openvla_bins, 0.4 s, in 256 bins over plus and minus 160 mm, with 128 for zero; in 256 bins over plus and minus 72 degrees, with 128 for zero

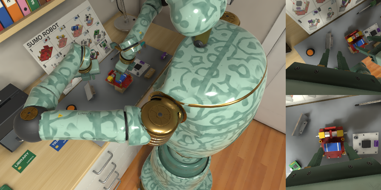R -106 -108 1061, -26 45 85, 44 -73 52, 66. L -235 -77 936, -7 28 96, 98 -17 12, 26. Base. Camera 897, 1 -58 -82

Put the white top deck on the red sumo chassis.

137 111 129 128 112 105 153 128 128 128 128 128 128 60 128 128 128
